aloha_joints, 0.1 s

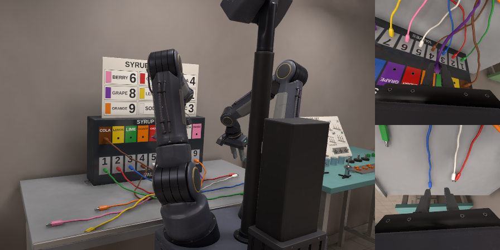R joints -17 13 -14 116 -57 58 113, 416 -324 135, 18 -46 -87, 96 26 6, 29. L joints -45 29 -9 90 -45 61 75, 519 38 233, 51 18 -84, -36 93 -1, 14. Torso joints 501. Base. Camera -673 622 475, 85 -51 -14, -51 -86 5
[-0.782, 0.509, -0.164, 1.568, -0.781, 1.057, 1.310, 0.13, -0.298, 0.218, -0.236, 2.029, -0.987, 1.008, 1.969, 0.27, 0.501, 0.000, 0.000, 0.000]

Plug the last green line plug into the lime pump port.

[-0.752, 0.573, -0.109, 1.483, -0.756, 1.007, 1.167, 0.00, -0.274, 0.205, -0.285, 2.137, -1.041, 0.996, 2.109, 0.27, 0.501, 0.000, 0.000, 0.000]
